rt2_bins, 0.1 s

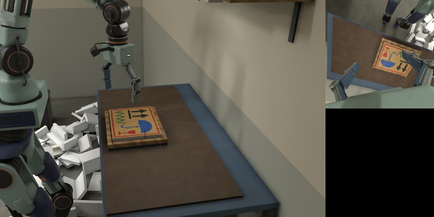R 386 -131 237, 0 1 -100, -56 83 1, 138. Base. Camera 320 -1148 683, 18 88 -44, 98 -20 1

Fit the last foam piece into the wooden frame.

0 128 127 128 128 128 128 0 128 128 128
